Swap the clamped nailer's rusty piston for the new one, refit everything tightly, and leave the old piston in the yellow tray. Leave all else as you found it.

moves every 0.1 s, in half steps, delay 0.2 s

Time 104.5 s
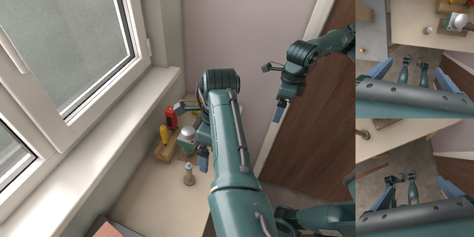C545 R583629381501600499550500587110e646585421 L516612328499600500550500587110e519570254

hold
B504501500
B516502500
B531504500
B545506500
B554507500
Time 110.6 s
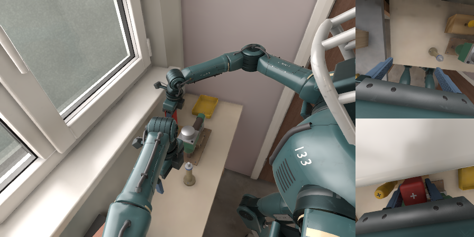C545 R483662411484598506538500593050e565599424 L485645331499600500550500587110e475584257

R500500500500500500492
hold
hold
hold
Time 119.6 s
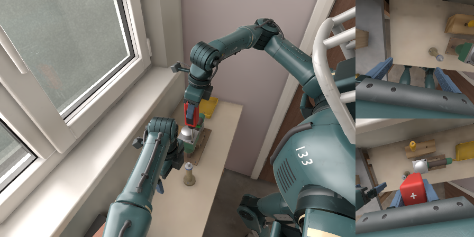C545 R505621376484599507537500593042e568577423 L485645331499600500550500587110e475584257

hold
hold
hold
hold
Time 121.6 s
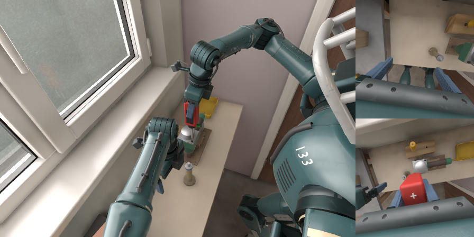C545 R505620376484598507538500593042e568576423 L485645331499600500550500587110e475584257

hold
hold
hold
hold
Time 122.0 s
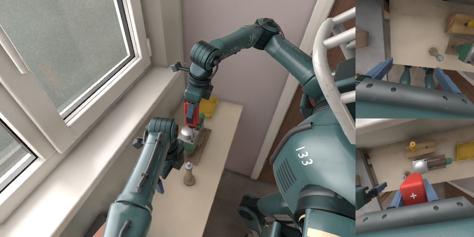C545 R505620376484598507538500593042e568576423 L485645331499600500550500587110e475584257

R498510501
R498498501
R501480502
R503462501e507478497
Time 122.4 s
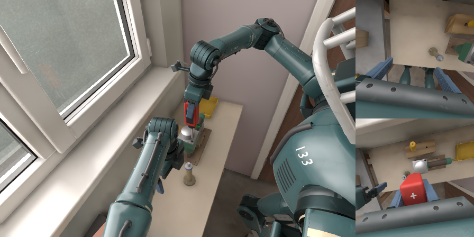C545 R505620376484598507538500593042e568576423 L485645331499600500550500587110e475584257

R500450500499500503500e506472493
R497452503
R488468518
R478486535
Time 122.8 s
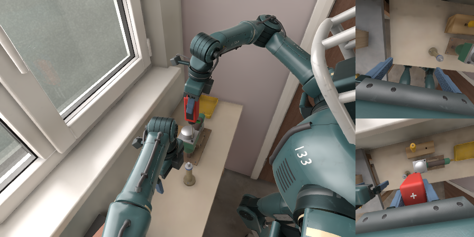C545 R505613376483598506537501593042e569572422 L485645331499600500550500587110e475584257

R465496556
R459500567
R457508568
R461522562
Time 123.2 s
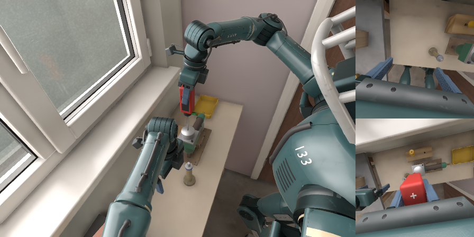C545 R500610383483598506537501593042e570573422 L485645331499600500550500587110e475584257

R465544556
R469566550
R469578550
R470580547
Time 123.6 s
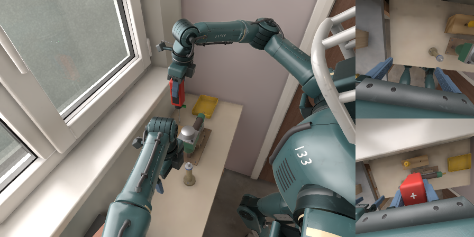C545 R491617399483598506537501593042e568579424 L485645331499600500550500587110e475584257

R472570542
R477558534
R485538522
R491524515
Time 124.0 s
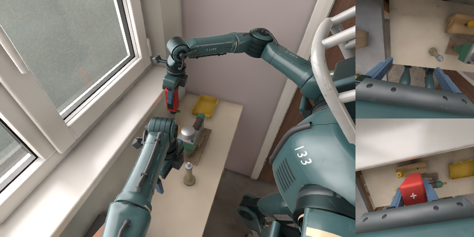C545 R486632408483598506537501593042e567586425 L485645331499600500550500587110e475584257

R496510506502500499500
hold
hold
hold
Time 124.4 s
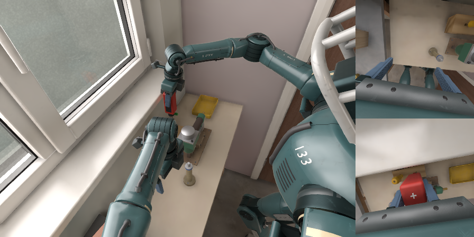C545 R484638411483598506537500593042e566589425 L485645331499600500550500587110e475584257

hold
hold
hold
R502496499
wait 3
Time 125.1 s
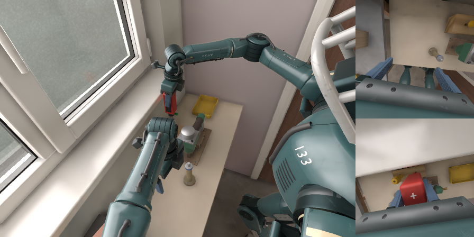C545 R484638411484598507537500593042e566589425 L485645331499600500550500587110e475584257

R497506503
R495516504e495504498
R496526502e497506499
R497530499e498512501
R500530500e498510501
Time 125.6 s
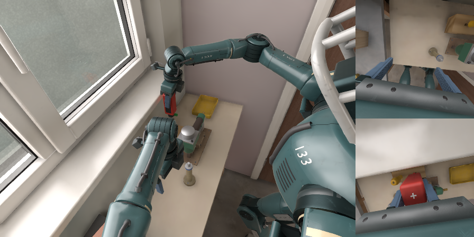C545 R483640412484598507537500593042e565589424 L485645331499600500550500587110e475584257

R500530500
R502528499
R502528499
R501534502
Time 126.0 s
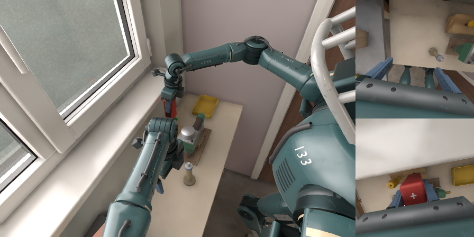C545 R483648411484598507537500593042e565592425 L485645331499600500550500587110e475584257

R500542500
R500544500
R500538500
R500526500
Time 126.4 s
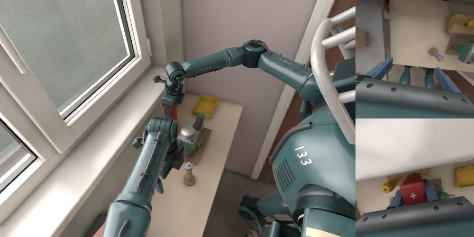C545 R483656411484598507537500593042e565595425 L485645331499600500550500587110e475584257

R499518498
R499508498
hold
hold
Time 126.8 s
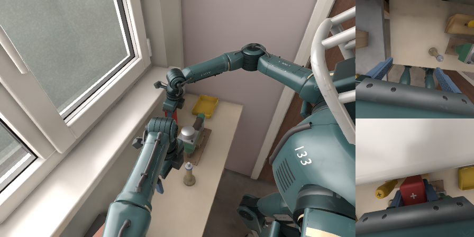C545 R483662411484598507537500593042e565599425 L485645331499600500550500587110e475584257

R500500500500500500522
hold
hold
hold
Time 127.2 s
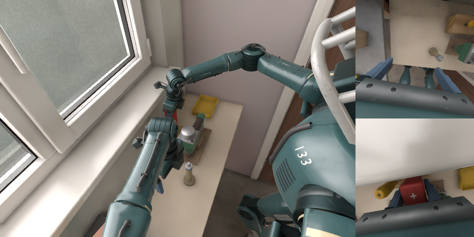C545 R483662411484598507537500593052e565599425 L485645331499600500550500587110e475584257

R502498499
R500488500
R501474502 L501500502500500500466
R500452500 L502500510
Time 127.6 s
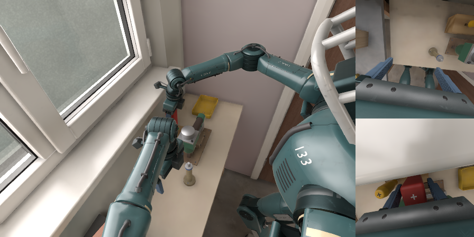C545 R483661411484598507537500593064e565599425 L485645331499600500550500587110e475584257

R500432500 L506502524500498500500
R500426500 L513506547
R503434503 L518508568500496500500
R509456505 L522510588500496500500
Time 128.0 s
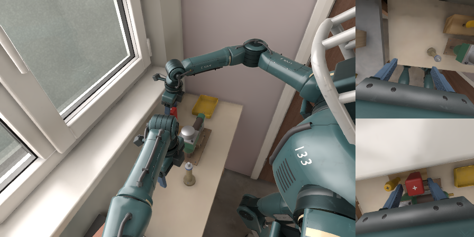C545 R483648411483598507537500593064e565593425 L486646336499600500549500587079e475584262

R519480509 L524512598500494500500
R539494516 L527512604500494500500e521506606
R560498524 L528512606500494500500e531502602
R582502535 L527512604502494499500
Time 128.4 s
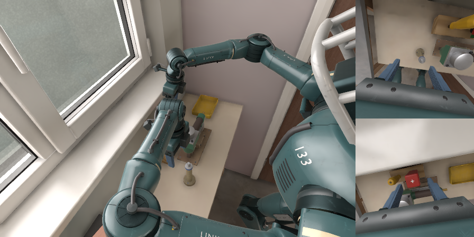C545 R486642413484598507537500593064e567590426 L491648354500600500546501589076e476585278

R597504539 L527512604502496499500
R602506541 L525510594502496499500
R600508540 L520508578501496502500
R592508537 L513506555
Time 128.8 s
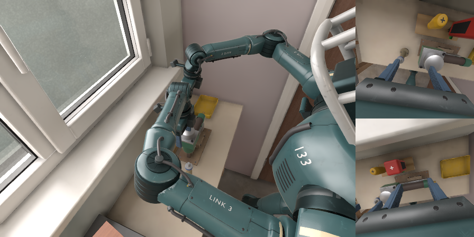C545 R507642421483598507537500593064e589591435 L498651378501600499542500591076e487589304

R579506532e581504511 L509504535502498499500
R555504522e556498504
R533504512 L499500503
R516502506
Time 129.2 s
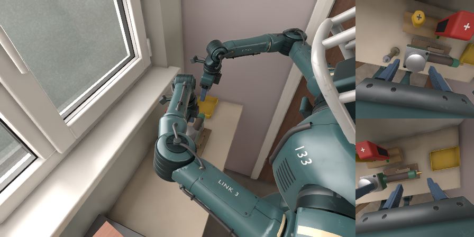C545 R524644427483598506537500593064e607592438 L500652386500600500541500591076e492591312

hold
hold
L500500500
hold
hold
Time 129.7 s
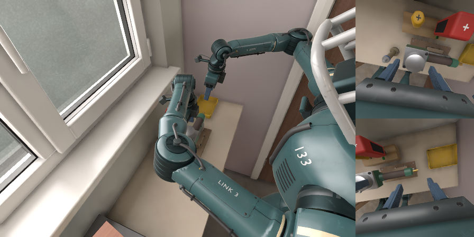C545 R526644428484598506537500593064e609593438 L500652386500600500541500591076e492591312

L501508502
L499518503
L498530501
L500536500e501510502
L500534500
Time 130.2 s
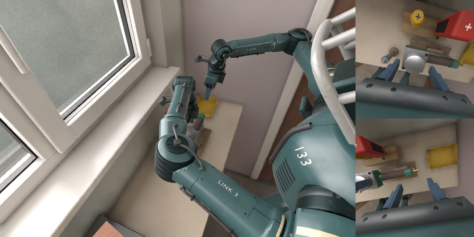C545 R526644428484598506537500593064e609593438 L500654386500600500541500591076e493592312

L500522500501500502500
hold
hold
L500500500
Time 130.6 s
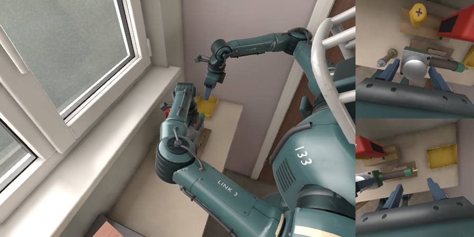C545 R526644428484598506537500593064e609592438 L500660386500600500541500591076e493594312

L500500500500500500492
hold
L500500500500500500492
L500500500500500500492
hold
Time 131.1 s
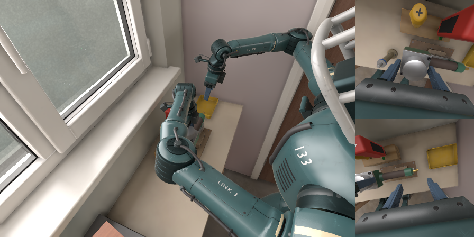C545 R526644428484598506537500593064e609592438 L500660386500600500541500591068e493594312

L500500500500500500492
hold
L500500500500500500492
hold
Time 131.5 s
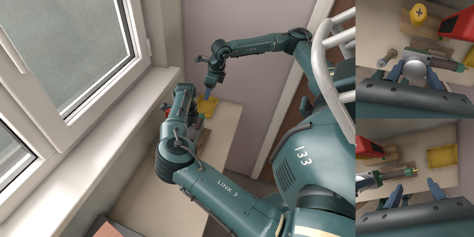C545 R526644428484598506537500593064e609592438 L500660386500600500541500591056e493594312

L500500500500500500492
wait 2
L500496500
L500494500
L500492500
L500492500
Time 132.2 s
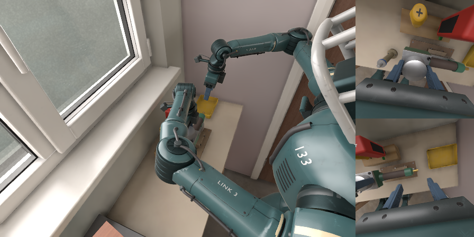C545 R526644428484598506537500593064e609592438 L500660386500600500541500591055e493594312

hold
hold
L500498500
hold
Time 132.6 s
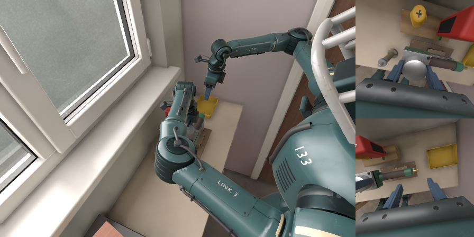C545 R526644428484598506537500593064e609592438 L500659386500600500541500591055e492594312

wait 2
L500488500
L500474500
L500458500
R499500498500502500500 L500452496
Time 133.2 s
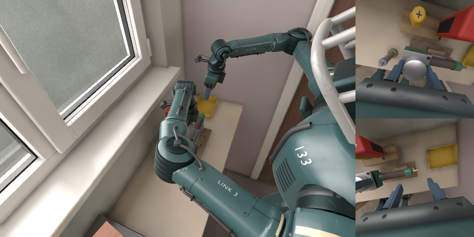C545 R526644428484598506537500593064e609592438 L500657386500600500541500591055e492593312

R493500490499504498500 L497460482
R487502475499508498500 L488474462
R474504455497518497500 L478486433e459484439
R463504433495526493500 L471492412e452482418
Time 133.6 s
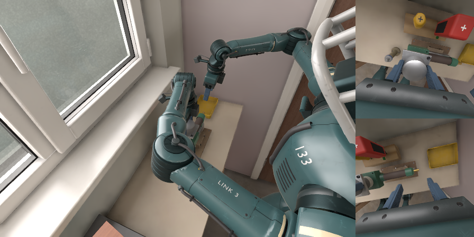C545 R524644426485599506540500592064e606592438 L499648382499600500541500591055e490588308

R451504415494532492500 L469496398e453484405
R447506405492534491500 L467496392497500499500e459488400
R445506402492536491500 L466494390e465490393
R446506404492538492500 L466496390e473492392
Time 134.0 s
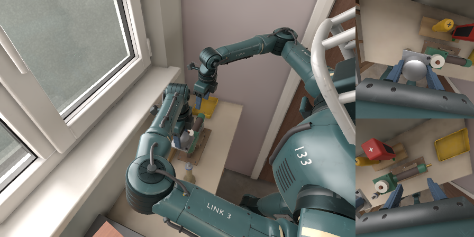C545 R516645412490599505557501582064e594591436 L493647365499600501541499591055e482585294

R449506411492534492500 L466496390
R456506423492528492500 L467496392
R470504445496520495500 L468496394
R481502467499514498500 L468494394
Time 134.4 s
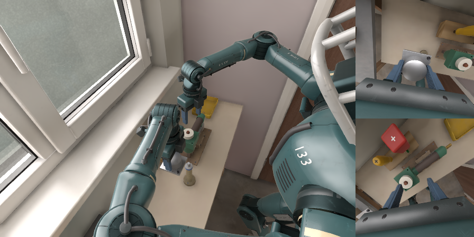C545 R504646392498600501576501565064e573590429 L485646342499600500541500591055e475584271

R491500484 L471494401e513500403
L475496415
R501500502498500501500 L482498442
R501500502 L490498465
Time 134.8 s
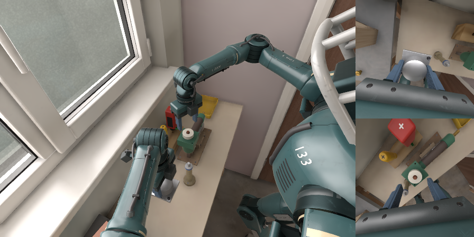C545 R501647386500600501581500558064e565590424 L479645320500600500541500591055e476585248

L496498484
hold
hold
L498500501
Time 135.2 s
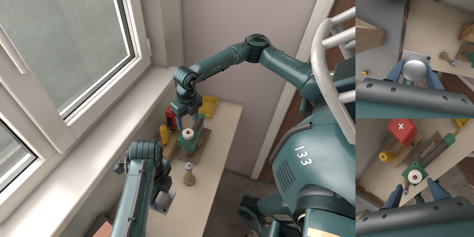C545 R501647386500600500581500558064e566590424 L477645313500600500541500591055e478586239

R500502500
R500508500 L500500500
R501520502
R501538502
R501550502
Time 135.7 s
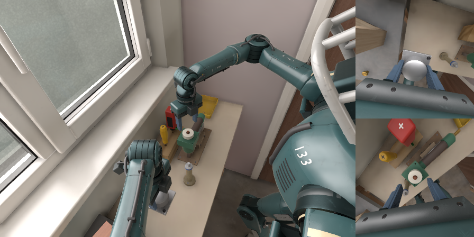C545 R501648386500600500581500558064e565590425 L476645313500600500541501591055e478586239

R500550500
R500544500
R500532500
R500522500
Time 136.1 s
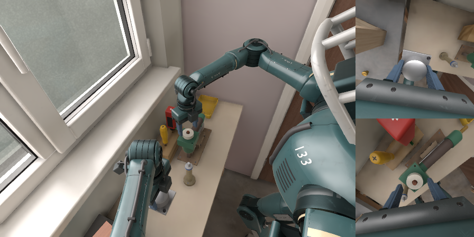C545 R501657386500600500581500558064e565595425 L476645313500600500541500591055e478586239

hold
hold
R500500500
R500500500500498500497
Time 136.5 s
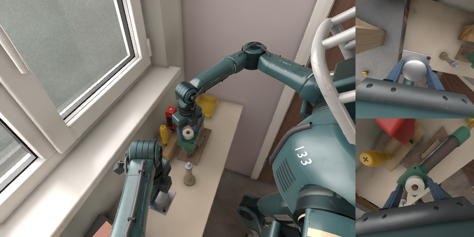C545 R501662386500600500581500558064e565597425 L476645313500600500541500591055e478586239

hold
R500500500500500500497
hold
R500500500500500500497
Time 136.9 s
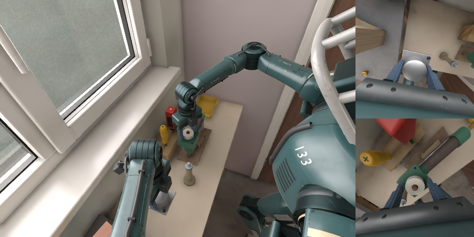C545 R501662386500600500581500559058e565597425 L476645313500600500541500591055e478586239

hold
R500500500500500500497
hold
R500500500500500500497
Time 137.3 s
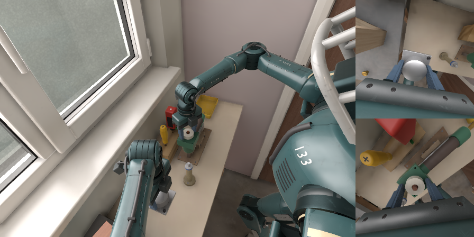C545 R501662386500600500581500559052e565597425 L476645313500600500541500591055e478586239

hold
R500500500500500500497
hold
R500500500500500500497
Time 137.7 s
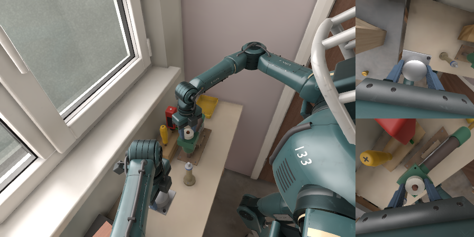C545 R501662386500600500581500559046e565597425 L476645313500600500541500591055e478586239

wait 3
R500490500
R501478502
R503462501
R507456501
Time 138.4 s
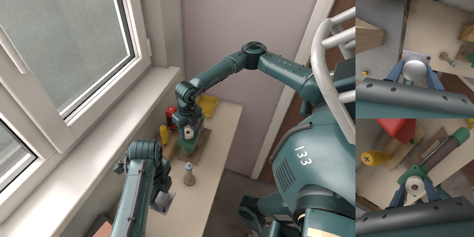C545 R501661386500600500581500559046e565597425 L476645313500600500541500591055e478586239

R522466506
R541482511
R564494516
R580502518
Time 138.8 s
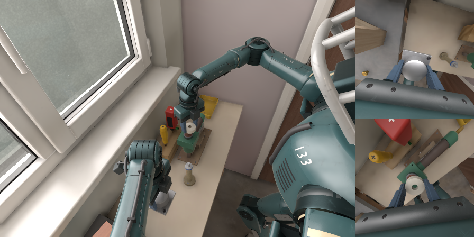C545 R506653387500600500581500559046e569593427 L476645313500600500541500591055e478586239

R574518516
R561538515e553508523
R554562514502500499500
R551580513
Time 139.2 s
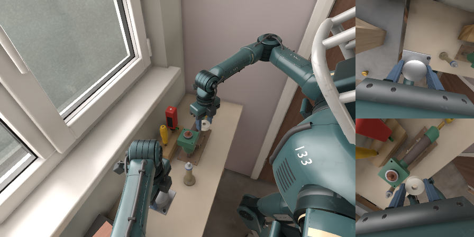C545 R521657391500600500581501559046e583594434 L476645313500600500541500591055e478586239

R549594512
R544600512
R537600510
R532600508
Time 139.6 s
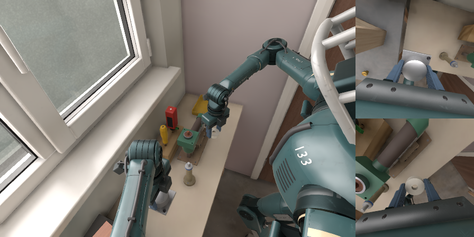C545 R531676393500600500581500559046e590602436 L476645313500600500541500591055e478586239

R522590506
R515578504
R507562501e491520495
R503550501e489518494
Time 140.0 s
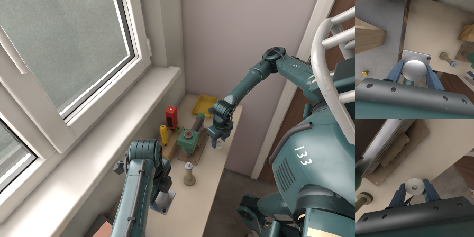C545 R537695394500600500581500559046e593611435 L476645313500600500541500591055e478586239

R500534500e491514495
R500520500
R498508501500500500500
R500504500500500500517
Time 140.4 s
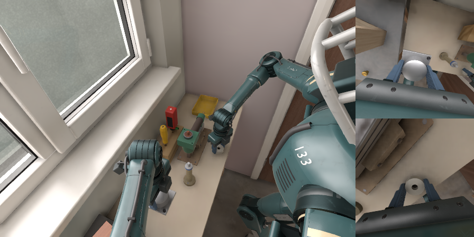C545 R537703394500600500581500559046e591614435 L476645313500600500541500591055e478586239

hold
hold
hold
hold
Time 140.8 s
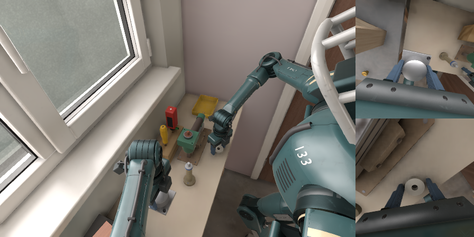C545 R537704394500600500581500559063e591614434 L476645313500600500541500591055e478586239

hold
R500488500
R500472500500500500469
R497448499
R492426497
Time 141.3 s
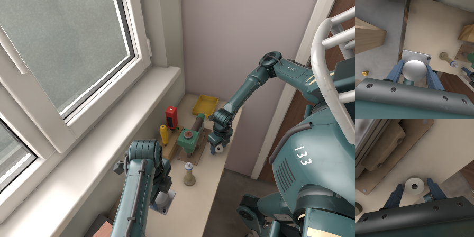C545 R537702394500600500581500559063e591614435 L476645313500600500541500591055e478586239

R485408496
R475400493
R466398491
R456400488
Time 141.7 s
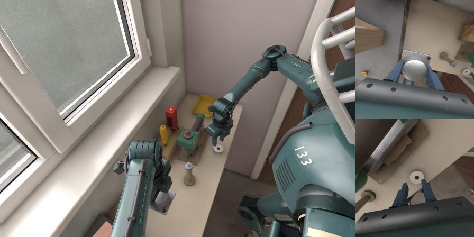C545 R534682393499600500581500559032e592605436 L476645313500600500541501591055e478586239

R449402487e459454489 Le500500500
R444406487499500498500e452454484
R436418484e442462477
R424432480
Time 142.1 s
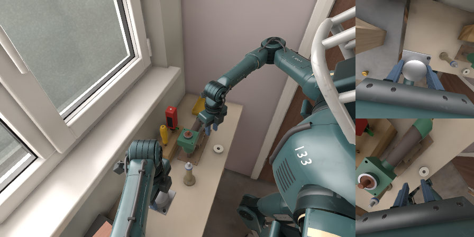C545 R525664391500600500581500559032e587599435 L476645313500600500541501591055e478586239

R417454479
R420474480
R437496485
R459514491
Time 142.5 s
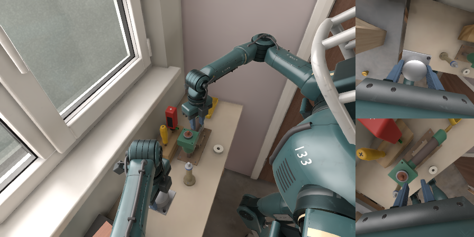C545 R508651388501600500581499559032e573592429 L476645313500600500541501591055e478586239

R481532497
R496544500
R500542500
R500526500
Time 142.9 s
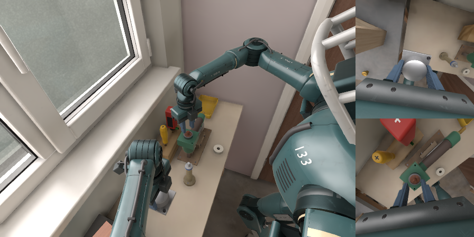C545 R501655386501600500581499559032e565593425 L476645313500600500541500591055e478586239

R500512500
hold
hold
R500500500500500500468
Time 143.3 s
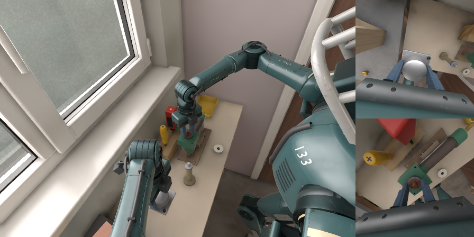C545 R501660386500600500581500559032e565596425 L476645313500600500541500591055e478586239

hold
hold
hold
hold
hold
